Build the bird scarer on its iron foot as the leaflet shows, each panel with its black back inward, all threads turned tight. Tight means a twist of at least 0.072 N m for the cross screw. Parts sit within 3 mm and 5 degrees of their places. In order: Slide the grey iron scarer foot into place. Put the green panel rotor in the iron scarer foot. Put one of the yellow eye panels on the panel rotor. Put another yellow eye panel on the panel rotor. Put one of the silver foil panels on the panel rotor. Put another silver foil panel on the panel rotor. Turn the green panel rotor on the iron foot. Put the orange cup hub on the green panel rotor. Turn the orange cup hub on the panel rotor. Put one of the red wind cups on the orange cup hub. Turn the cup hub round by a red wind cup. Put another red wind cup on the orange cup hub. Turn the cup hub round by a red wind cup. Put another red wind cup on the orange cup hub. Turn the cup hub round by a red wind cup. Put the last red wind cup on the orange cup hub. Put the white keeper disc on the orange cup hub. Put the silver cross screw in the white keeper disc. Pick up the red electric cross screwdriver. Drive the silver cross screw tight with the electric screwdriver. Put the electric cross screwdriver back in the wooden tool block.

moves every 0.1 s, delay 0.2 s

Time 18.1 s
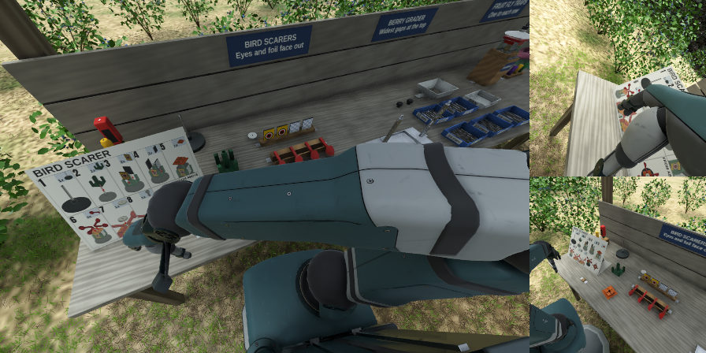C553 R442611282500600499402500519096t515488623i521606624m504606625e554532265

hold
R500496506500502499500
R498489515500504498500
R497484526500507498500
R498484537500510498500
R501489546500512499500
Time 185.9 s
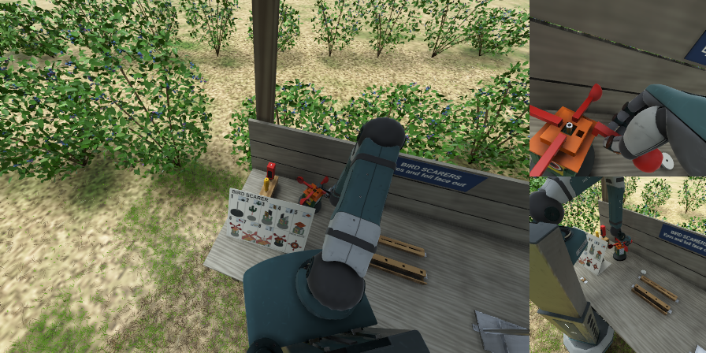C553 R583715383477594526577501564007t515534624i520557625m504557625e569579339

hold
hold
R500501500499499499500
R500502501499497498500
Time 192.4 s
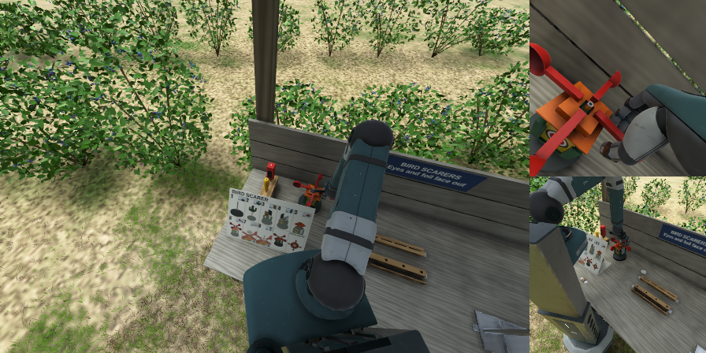C553 R581722387500600500538500593029t515525624i521569626m504569625e567583342

R503492505t500492500
R502484503
R502476500
R507473496500502500500
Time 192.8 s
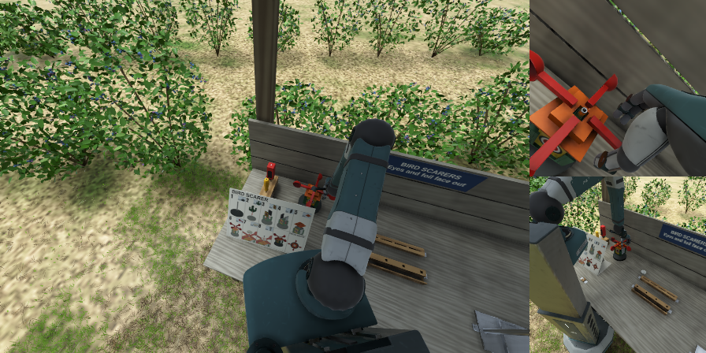C553 R582719389500600500538500592061t515509624i522585626m504585625e567582341

R515475492500504500500
R527482486500507500500
R538491481499509500500
R546505477499511500500
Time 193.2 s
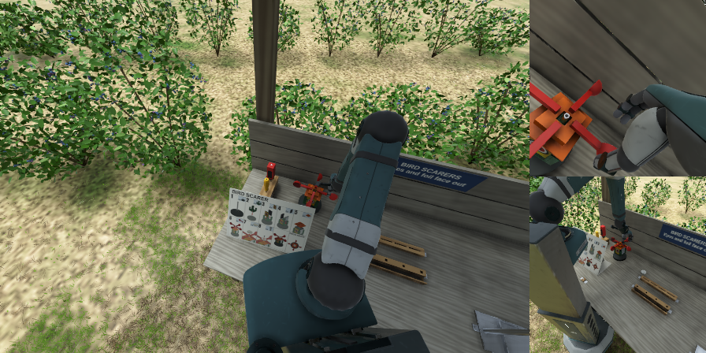C553 R586710388500600500541500591062t515508624i522586626m504585625e567573336

R552516475500512500500
R552526475500513500500
R550533476500512500500
R548539477500511500500
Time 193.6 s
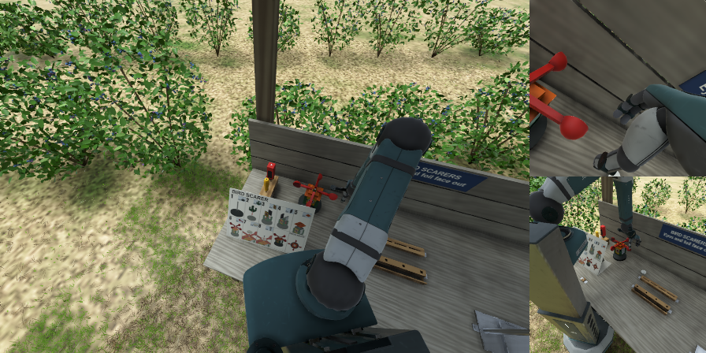C553 R606712378499600500556500583062t515508624i522586626m504585625e577574331

R545542479500510499500
R542546481500509499500
R537548482500508499500
R530546485500506499500
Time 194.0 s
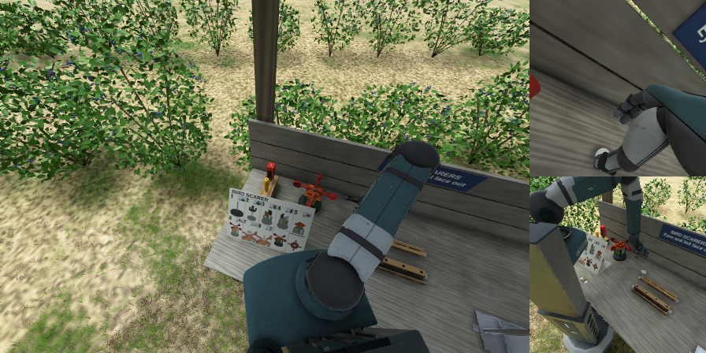C553 R625729369499600500569501573062t515508624i522586626m504585625e591588329

R522542489500504499500
R513533494501503499500
R506523497
R502512498
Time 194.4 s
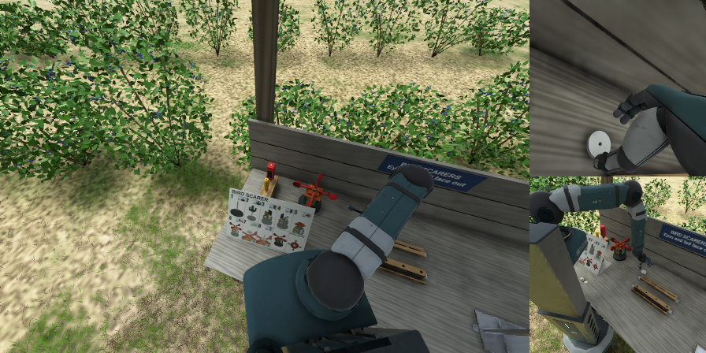C553 R636747364499600500574501567062t515508624i522586626m504585625e600608326

hold
hold
hold
R500509501
R500517500
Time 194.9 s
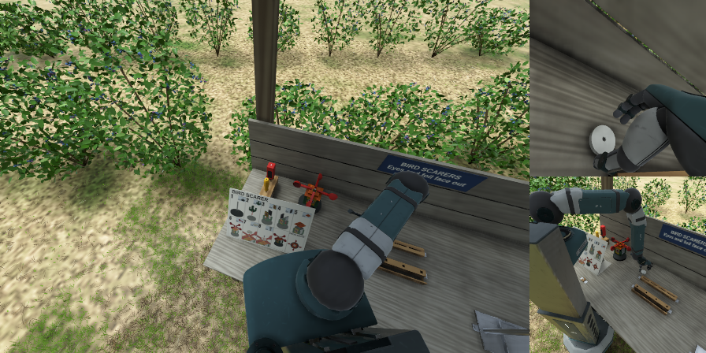C553 R637752363500600501575500566062t515508624i522586626m504585625e601614325

R499517500
R500510500
R500505500
hold
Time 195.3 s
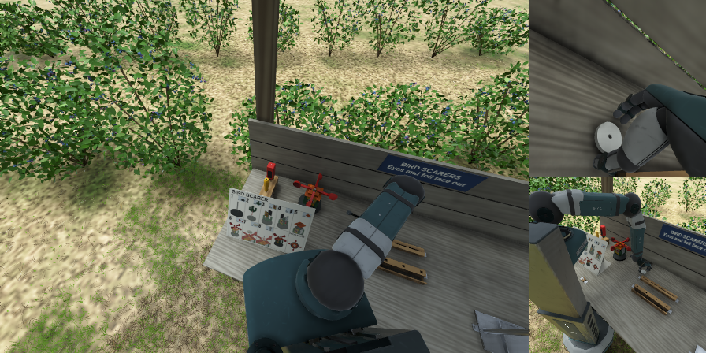C553 R637757363500600500575500566062t515508624i522586626m504585625e601619325

hold
hold
Rt500514500i499490500m500488500
hold
Ri500490500m500489500
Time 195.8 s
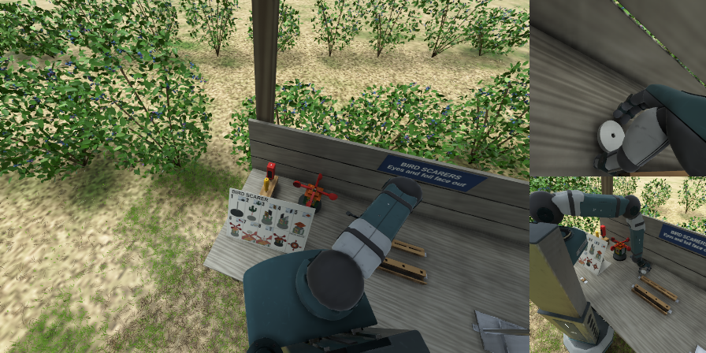C553 R637758363500600501575500566062t515508624i522586626m504585625e601621325

Rt500504500i500494500
Rt500502499i500497499m500498499
Rt501509498i500495498m500497498
Rt501516497i500492498m500496498
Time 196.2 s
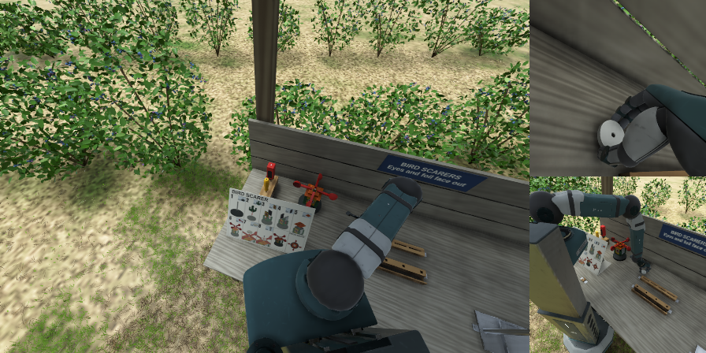C553 R637758363500600501575500566041t515519625i521575626m504574626e601621325

Rt501514497
Rt501514497i499492499m500495499
hold
hold
